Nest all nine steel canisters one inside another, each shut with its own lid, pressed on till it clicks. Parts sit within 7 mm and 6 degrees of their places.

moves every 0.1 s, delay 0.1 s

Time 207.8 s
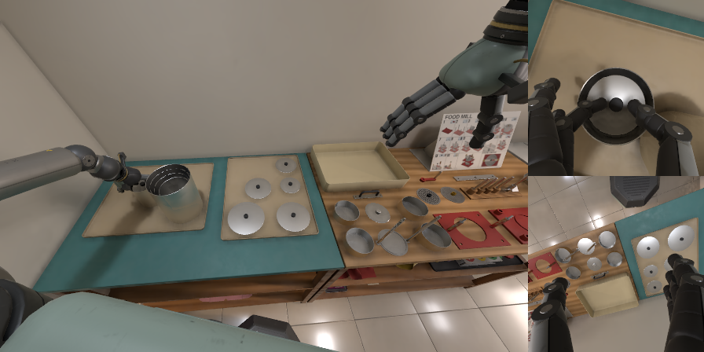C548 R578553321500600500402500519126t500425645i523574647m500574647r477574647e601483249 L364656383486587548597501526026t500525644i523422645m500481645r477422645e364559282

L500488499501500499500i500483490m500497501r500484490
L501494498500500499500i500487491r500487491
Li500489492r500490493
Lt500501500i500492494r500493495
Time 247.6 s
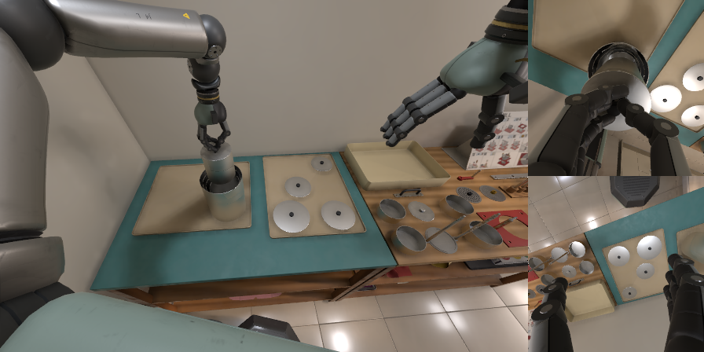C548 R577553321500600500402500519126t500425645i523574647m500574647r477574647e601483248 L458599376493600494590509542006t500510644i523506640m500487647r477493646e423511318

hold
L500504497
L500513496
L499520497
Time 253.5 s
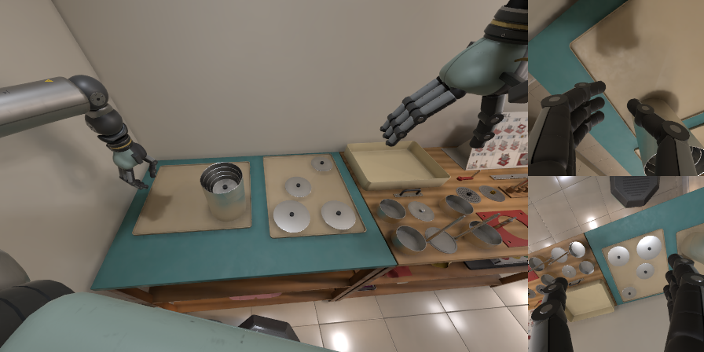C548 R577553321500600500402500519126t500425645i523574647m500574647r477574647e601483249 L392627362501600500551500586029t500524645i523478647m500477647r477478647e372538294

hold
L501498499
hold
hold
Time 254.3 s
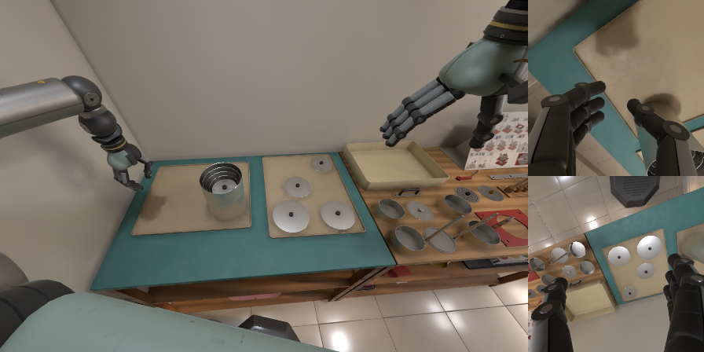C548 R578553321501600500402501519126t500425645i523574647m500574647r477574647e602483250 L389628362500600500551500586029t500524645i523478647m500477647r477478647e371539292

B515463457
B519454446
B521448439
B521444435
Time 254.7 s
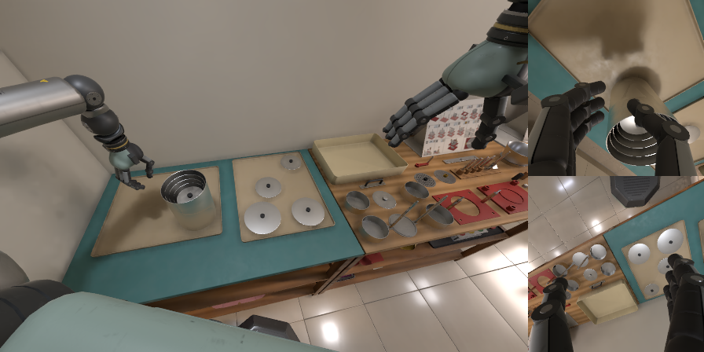C548 R579553321500600500402500520126t500425645i523574647m500574647r477574647e599483250 L391627362500600500551500586029t500524645i523478647m500477647r477478647e367538289

B521443435
B519448440
B517456447
B514466458
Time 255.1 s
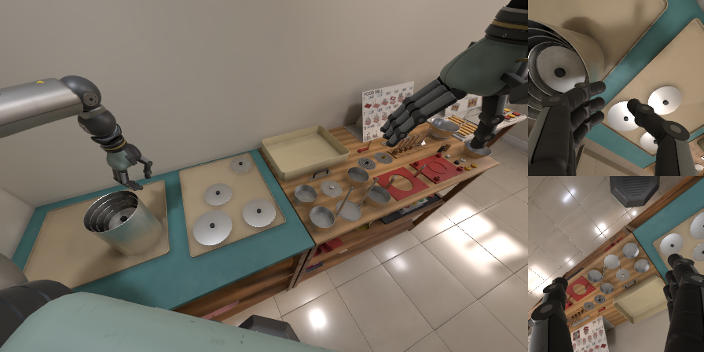C548 R577553321500600500402500519126t500425645i523574647m500574647r477574647e597483249 L388627361500600500551500586029t500524645i523478647m500477647r477478647e365539288

B509477472
B504490488
B506495491
B514491482
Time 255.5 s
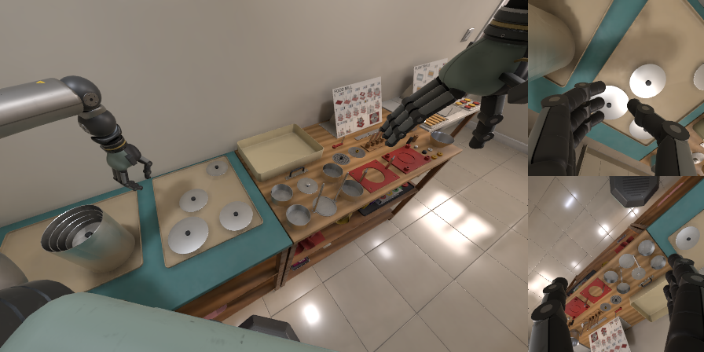C548 R576553321499600500402500519126t500425645i523574647m500574647r477574647e598483248 L388627361499600500551500586029t500524645i523478647m500477647r477478647e368539291

B525483467
B535475454
B542469443
B547464436
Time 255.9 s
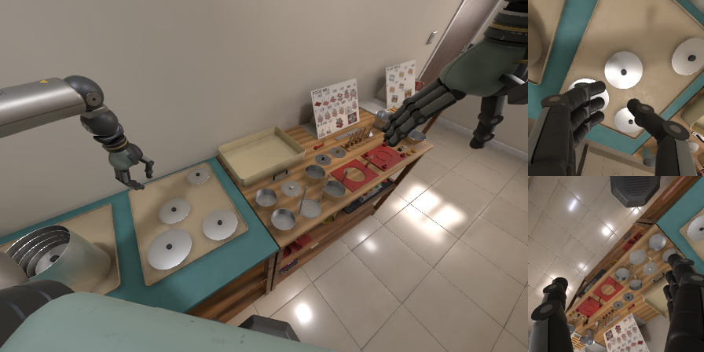C548 R579552322501600500402501519126t500425645i523574647m500574647r477574647e602483251 L391628362501600500551499586029t500524645i523478647m500477647r477478647e371539289

B547463435
B546464437
B543467440
B536473449
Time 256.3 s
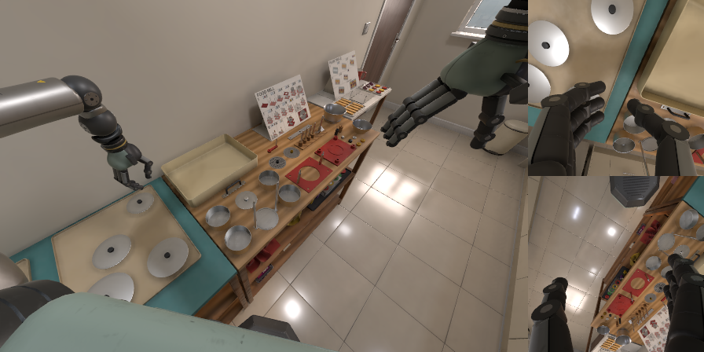C548 R577553320500600500402500519126t500425645i523574647m500574647r477574647e598483247 L389627361500600500551500586029t500524645i523478647m500477647r477478647e366539286

B527480461
B519486473
B509494488
hold
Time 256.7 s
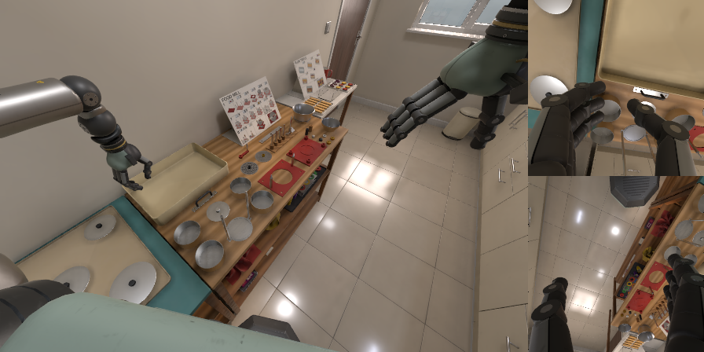C548 R577553320500600500402500519126t500425645i523574647m500574647r477574647e599483247 L388627360499600500551501586029t500524645i523478647m500477647r477478647e368539289

hold
L497500498
hold
hold
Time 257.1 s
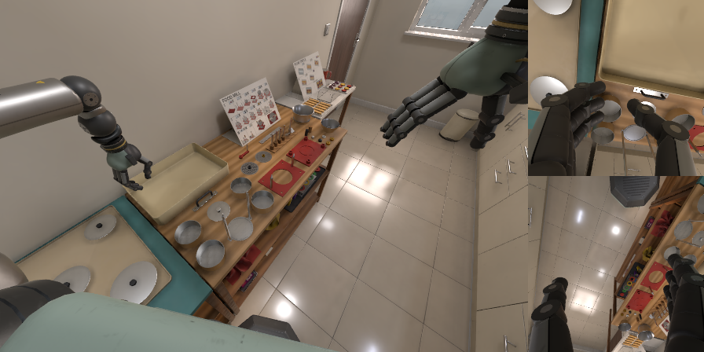C548 R577552321501600500402501519126t500425645i523574647m500574647r477574647e603483250 L389627362500600500551500586029t500524645i523478647m500477647r477478647e372539293

hold
hold
hold
hold
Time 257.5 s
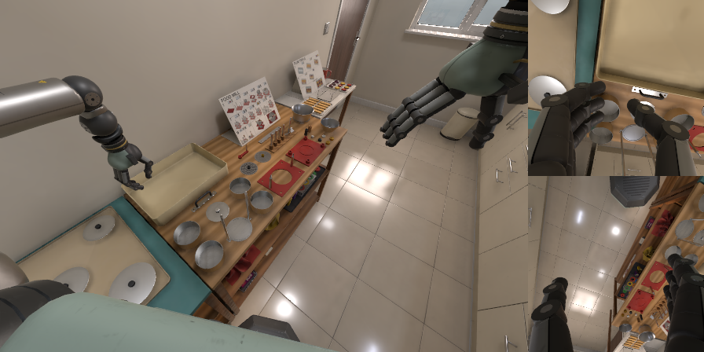C548 R577553321500600500402500519126t500425645i523574647m500574647r477574647e600483249 L389627361500600500551500586029t500524645i523478647m500477647r477478647e370539292

L487507496500496500500
L476516495500493500500
L468522494500491500500
L462525492500489500500
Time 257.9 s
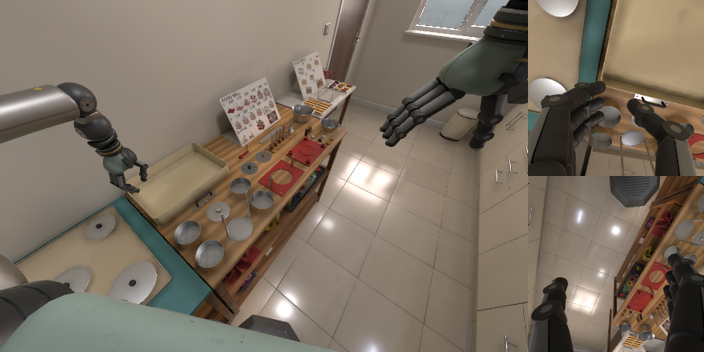C548 R577553321500600500402500519126t500425645i523574647m500574647r477574647e601483249 L382632361500600500545500589029t500524645i523478647m500477647r477478647e369541291

L459526491501488500500
L460525491501488500500
L460526491500488501500e498517500
L460526491500488501500
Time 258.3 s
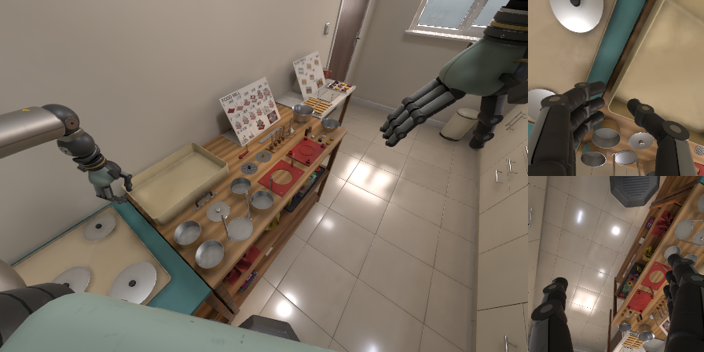C548 R577553321500600500402500519126t500425645i523574647m500574647r477574647e601483249 L364644357500600500528500596029t500524645i523478647m500477647r477478647e367547288

L461526491500488500500
L461525493501489500500
L461526492501489501500e505517508
L461525491501489501500e507522511
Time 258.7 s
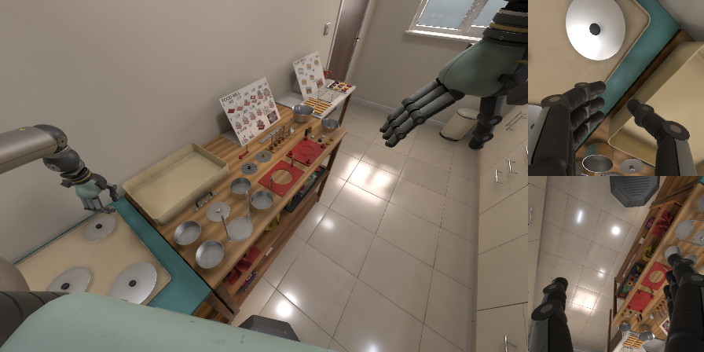C548 R578553321500600500402500519126t500425645i523574647m500574647r477574647e602483249 L346657354500600500511500599029t500524645i523478647m500477647r477478647e367553289

L461526491500489500500e514523519
L463525491500490500500e518526524
R502500499 L470519494501494501500
L478514495
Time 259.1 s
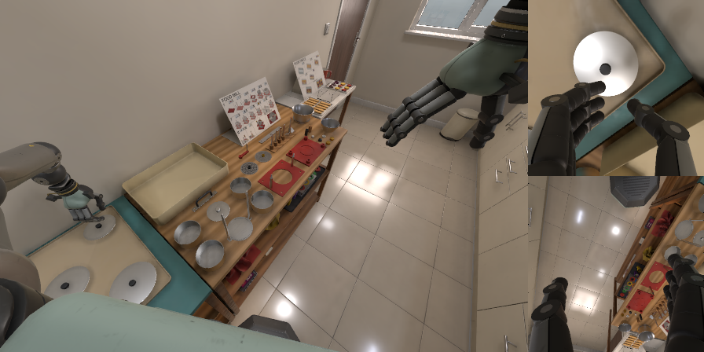C548 R578553321500600500402500519126t500425645i523574647m500574647r477574647e602483249 L329668351501600500495500600029t500524645i523478647m500477647r477478647e373563296

L488507496
hold
hold
hold
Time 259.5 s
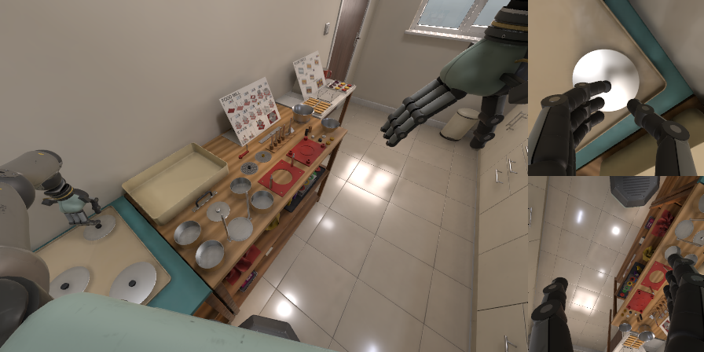C548 R578553321500600500402500519126t500425645i523574647m500574647r477574647e601483249 L324671350500600500495500600029t500524645i523478647m500477647r477478647e377570300

hold
hold
L503498499
L504498500
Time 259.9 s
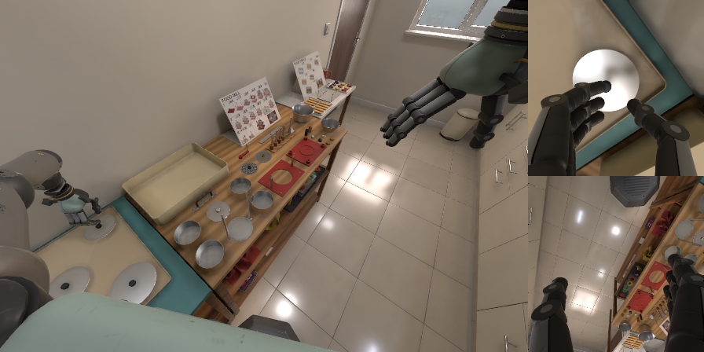C548 R578553321500600500402500519126t500425645i523574647m500574647r477574647e601483249 L324671351500600500495500600029t500524645i523478647m500477647r477478647e377570300

hold
L502498498
hold
hold
L496506490
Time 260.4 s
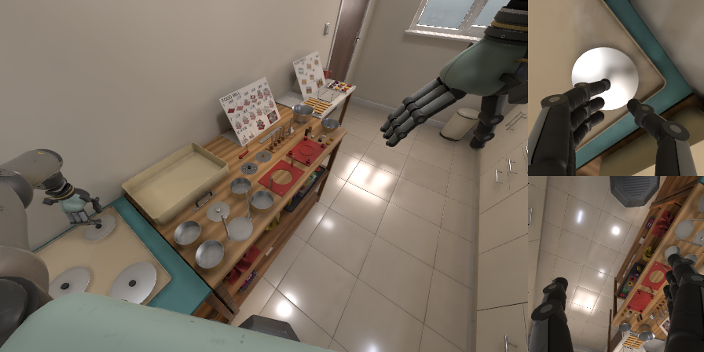C548 R578553321500600500402500519126t500425645i523574647m500574647r477574647e601483249 L325671351500600501495499600029t500524645i523478647m500477647r477478647e376569300

L490514483
L491518485500500500500
L496518491
L500514496
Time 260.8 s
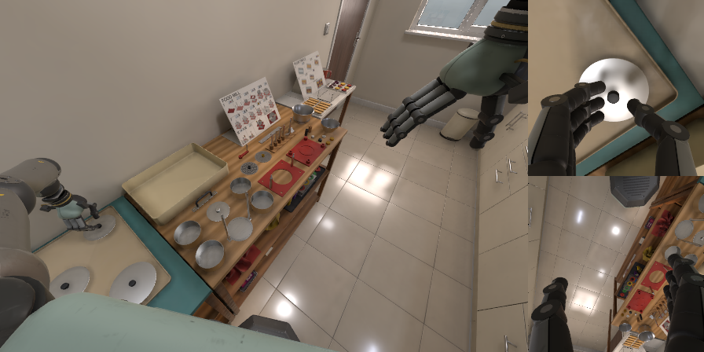C548 R578553321500600500402500519126t500425645i523574647m500574647r477574647e601483249 L322676346500600500495500600029t500524645i523478647m500477647r477478647e376573299

L502510498
L502505499
hold
hold
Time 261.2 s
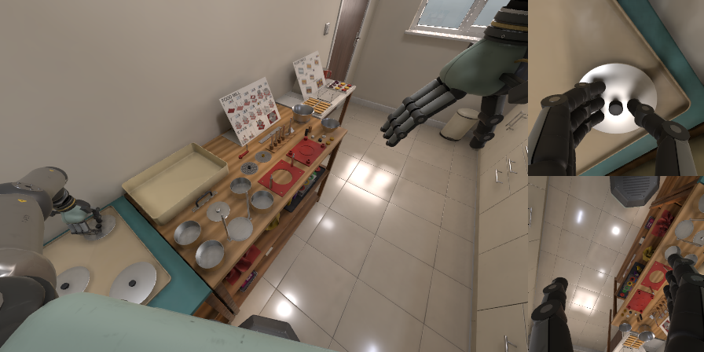C548 R578553321500600500402500519126t500425645i523574647m500574647r477574647e601483249 L321682346500600500495500600029t500524645i523478647m500477647r477478647e379579299

L501499498t500498500i500501500m500502500r500502500
Lt500494500i500505500m500505500r500505500
L501500498t500491500i500508500m500509500r500508500
Lt500494500i500510500m500511500r500510500
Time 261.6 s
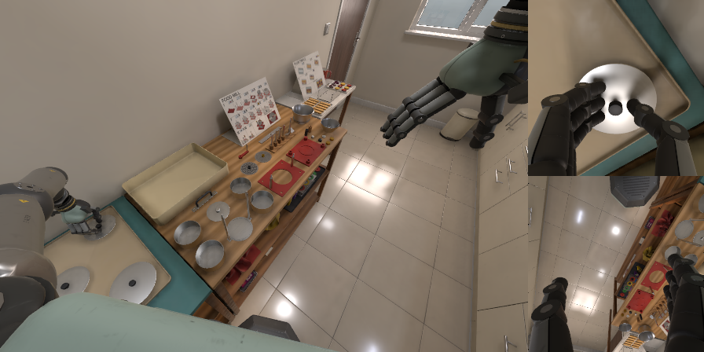C548 R578553321500600500402500519126t500425645i523574647m500574647r477574647e601483249 L321682346500600500495500600027t500523645i523479647m500479647r477479647e379579299

L502501497499500500500t500494500i500505500m500505500r500505500
Lt500494500i500505500m500501500r500505500
Lt500494498i500502499m500504499r500502499
Lt500485493i500507497m500509496r500507497
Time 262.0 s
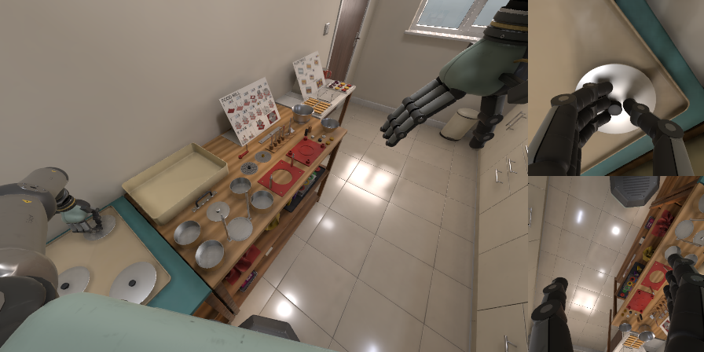C548 R578553321500600500402500519126t500425645i523574647m500574647r477574647e601483249 L321681346500600500495500600016t500518646i523487647m500485647r477487647e379580300

Lt500477488i500510495m500514494r500510495
Lt500481491i500508497m500512496
Lt500484492r500508497
Lt500485493
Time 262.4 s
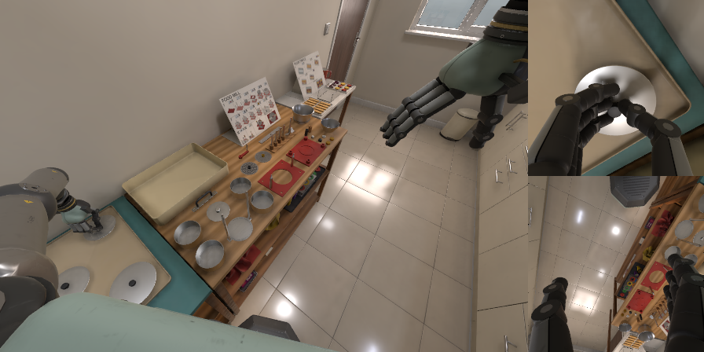C548 R578553321500600500402500519126t500425645i523574647m500574647r477574647e601483249 L321682346500600500495500600007t500512643i523496643m500487646r477491645e380580300

hold
Lt500487494
Li500499501
L502499498t500488495m500510497r500507498
L502494499t500489495i500499501
L502487499m500509497
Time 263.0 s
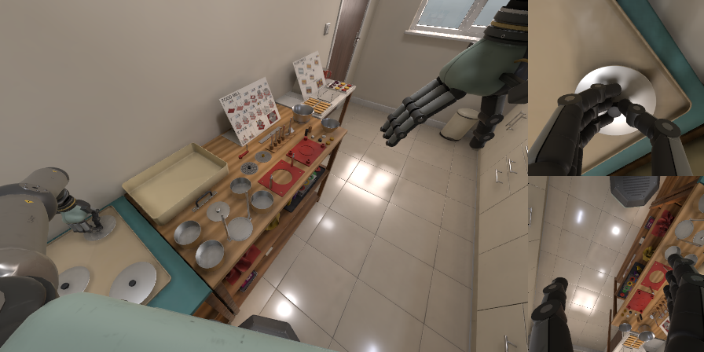C548 R578553321500600500402500519126t500425645i523574647m500574647r477574647e601483249 L321682346500600500495500600006t500512643i523497643m500488646r477491645e380580300

L501472499t500495498i500497501m500507498r500504498
L503459499501501500500t500496499i500496501
L511453504501505500500t500495498i500497501r500505498
L520454509500509500500t500493497i500499500
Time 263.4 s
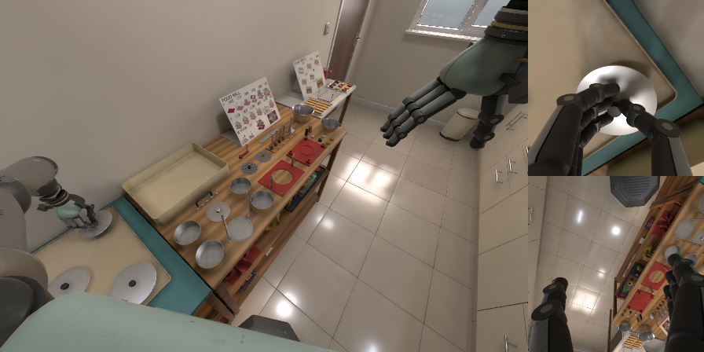C548 R578553321500600500402500519126t500425645i523574647m500574647r477574647e602483249 L322671346500600500495500600007t500512644i523495644m500487647r477491646e374569296

L528460514499514500500t500492497i500501500m500508497
L533465518499517500500
L536467520500518500500t500493497m500507497
L536468519500518500500
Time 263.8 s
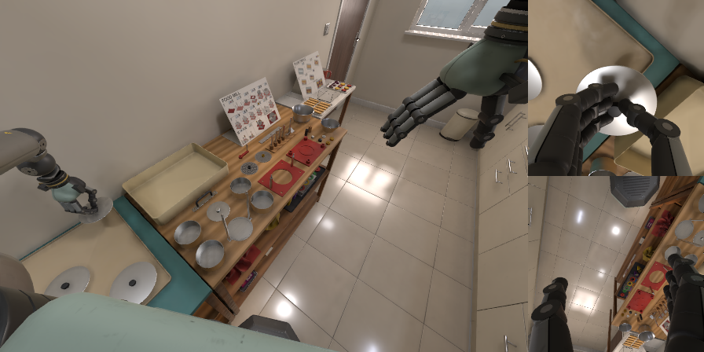C548 R578553321500600500402500519126t500425645i523574647m500574647r477574647e601483249 L332654353500600500515500599007t500512644i523494644m500488647r477491646e369556293

L535467518500518500500
L535468518500518500500t500494498i500499500
L536468518500518499500t500495498
L536467519500518499500
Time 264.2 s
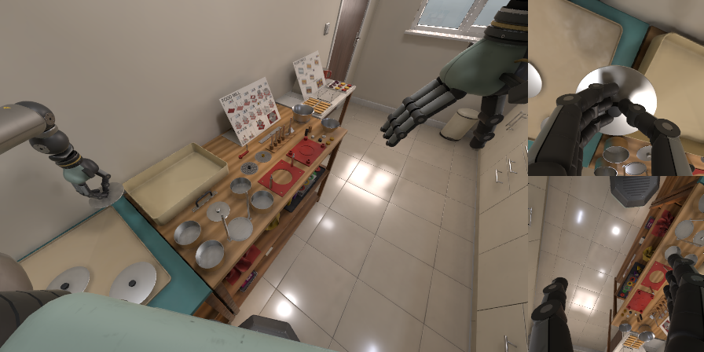C548 R578553321500600500402500519126t500425645i523574647m500574647r477574647e601483249 L347640361499600500541500591007t500512644i523494644m500488647r477491646e370549293

L535468519500517500500m500506498
L535469518499515500500
L530473515499510500500
L522480510500504500500e513485512
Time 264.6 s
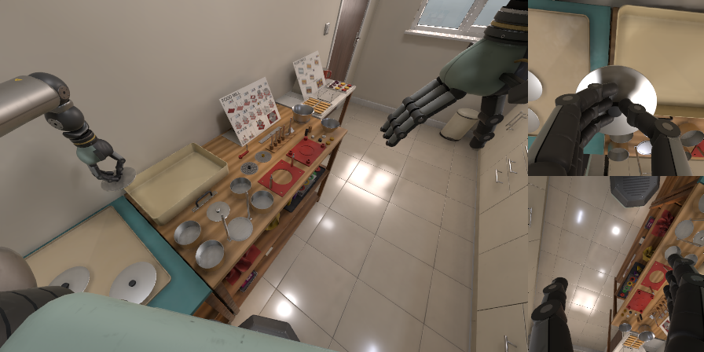C548 R578553321500600500402500519126t500425645i523574647m500574647r477574647e601483249 L363627370500600500564500577007t500513644i523493644m500488647r477491646e375543299

L512489504
L503495499
hold
hold
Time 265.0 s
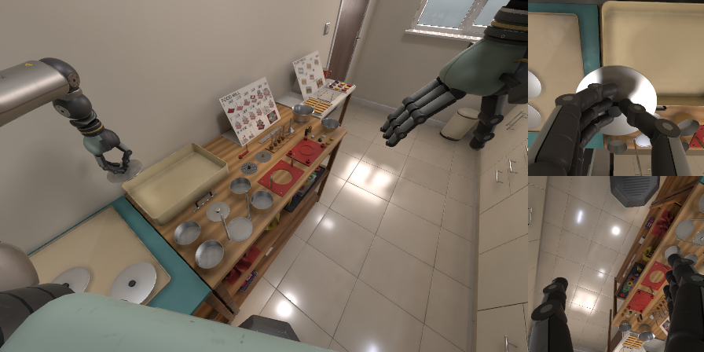C548 R577553321500600500402500519126t500425645i523574647m500574647r477574647e601483249 L368621373500600500566500575007t500513644i523493644m500488647r477491646e377539301

hold
hold
B500500502
B500500510
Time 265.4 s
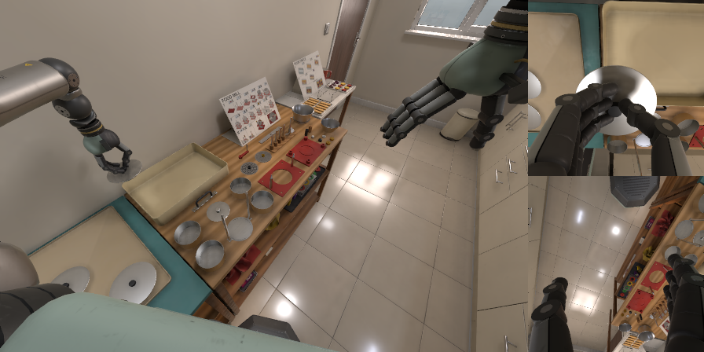C548 R578553321500600500402500519126t500425645i523574647m500574647r477574647e601483249 L368622373500600500566500575007t500513644i523493644m500488647r477491646e378539301

B499500521
L500499498 B497500533
B496501543
B496501552
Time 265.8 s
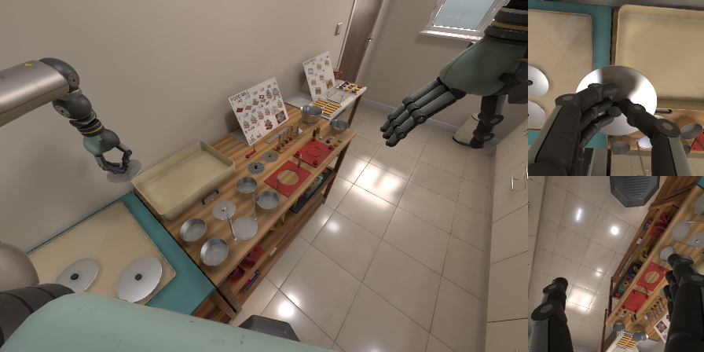C548 R577553321500600500402500519126t500425645i523574647m500574647r477574647e601483248 L368621373500600500566500575007t500513644i523493644m500488647r477491646e377539301

B496501560
B496501566
B495501571
B495501574
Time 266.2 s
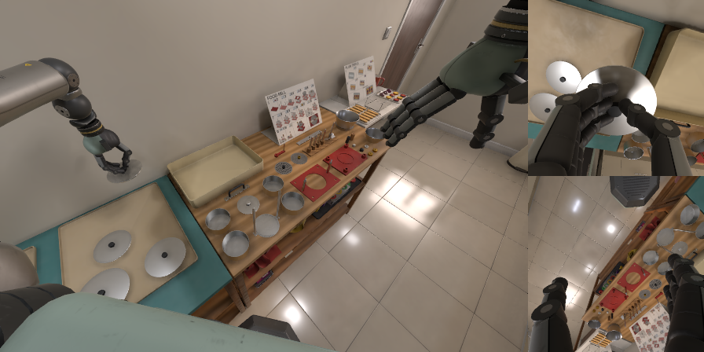C548 R577553321500600500402500519126t500425645i523574647m500574647r477574647e601483249 L368622373500600500566500575007t500513644i523493644m500488647r477491646e377539301

B494501577
B494501576
B495501574
B495501574
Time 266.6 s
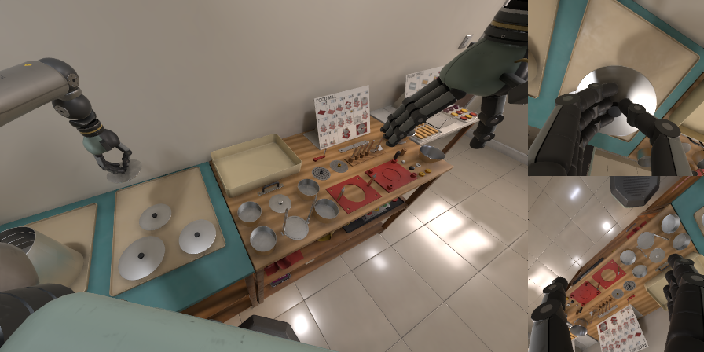C548 R578553321500600500402500519126t500425645i523574647m500574647r477574647e601483249 L368622373500600500566500575007t500513644i523493644m500488647r477491646e377539301

B495501567
B496501561
Lm500507497r500506497 B497501553
B497501544
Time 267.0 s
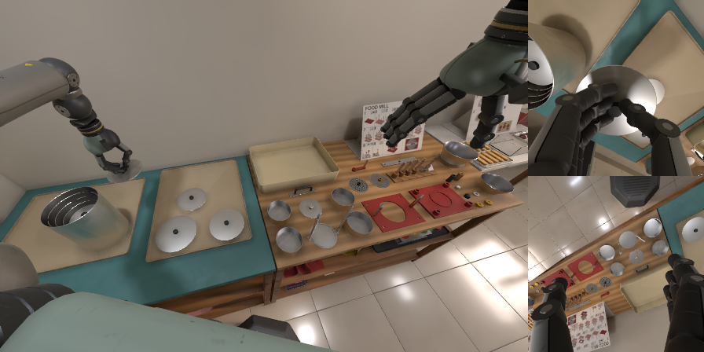C548 R578553321500600500402500519126t500425645i523574647m500574647r477574647e602483249 L368622373500600500566500575007t500513644i523493644m500488647r477491646e378539301

B497501533
B498500524
B499500511
Lt500493498
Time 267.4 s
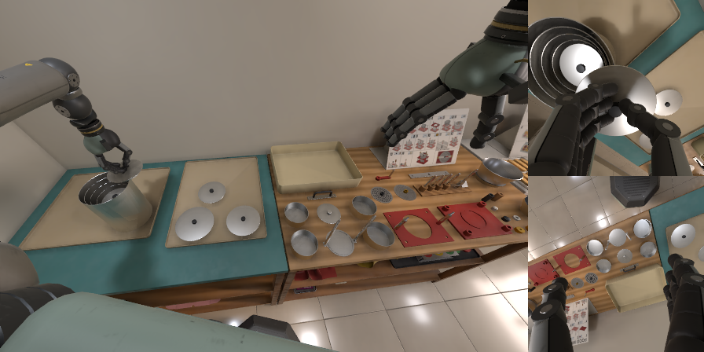C548 R578553321500600500402501519126t500425645i523574647m500574647r477574647e602483249 L369622373500600500566500575007t500513644i523493644m500488646r477492645e378539301

Li500501500
hold
Lt500493497
hold
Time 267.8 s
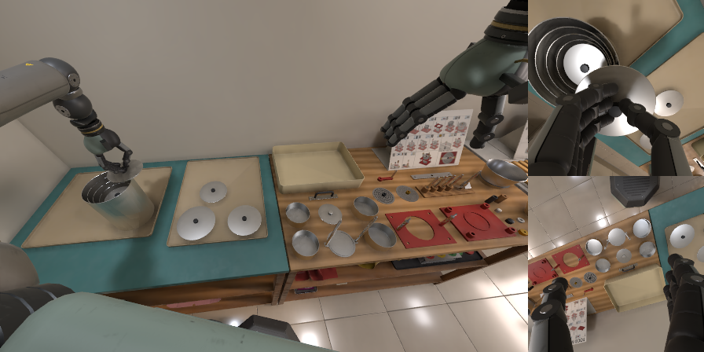C548 R578553321500600500402500519126t500425645i523574647m500574647r477574647e601483249 L368621373500600500566500575007t500513645i523494644m500488646r477492645e377539301

Lt500495498i500499500m500506498r500505498
hold
Lm500505498r500504498
hold
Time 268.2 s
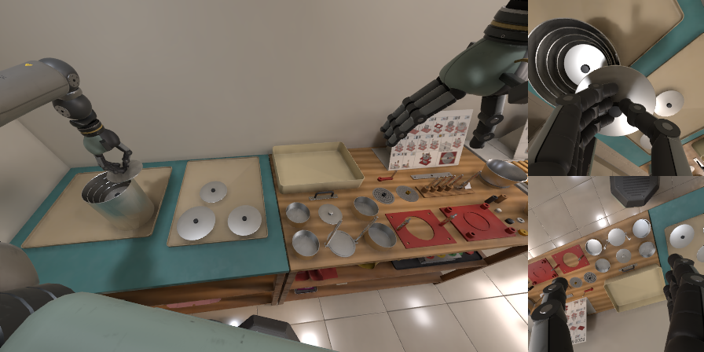C548 R578553321500600500402500519126t500425645i523574647m500574647r477574647e601483249 L368622373500600500566500575007t500513644i523494644m500488646r477492645e378539301

hold
L497502495500499500500
L490507489500498500500
L486510485500498500500
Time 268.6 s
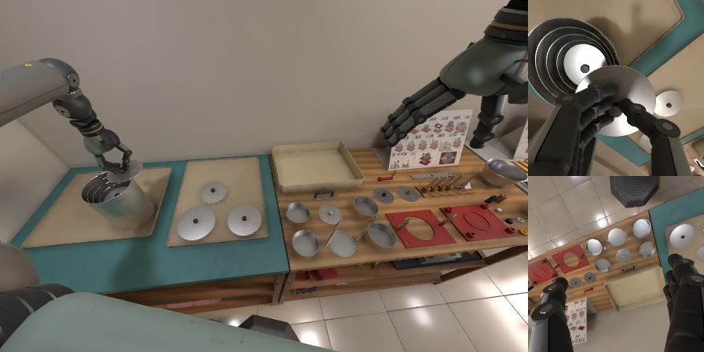C548 R578553321500600500402500519126t500425645i523574647m500574647r477574647e601483249 L367622373500600500566500575008t500513644i523493644m500488646r477492645e377540301

L485511484501498500500
L490508488501498500500
L497502495
hold
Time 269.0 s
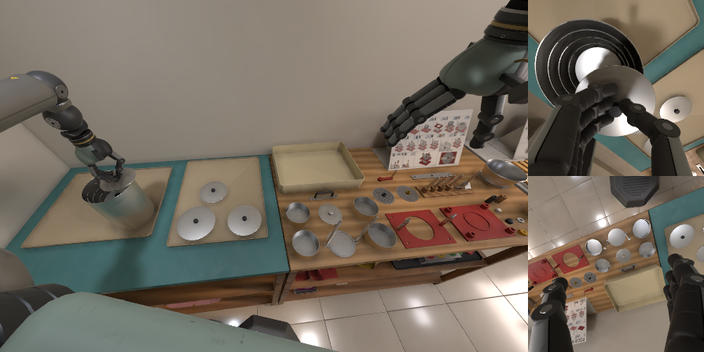C548 R578553321500600500402500519126t500425645i523574647m500574647r477574647e602483249 L362627367500600500563500577008t500513644i523493644m500488646r477492645e373542296

hold
hold
hold
L500498497
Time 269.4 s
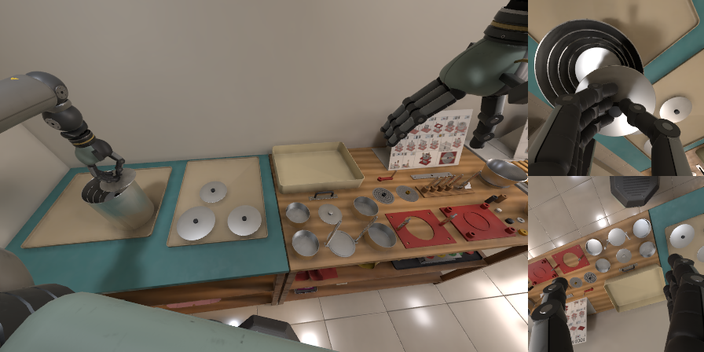C548 R578553321500600500402500519126t500425645i523574647m500574647r477574647e601483249 L362627367500600500563500577008t500513644i523493644m500488646r477492645e372542296

L499498496
hold
hold
hold
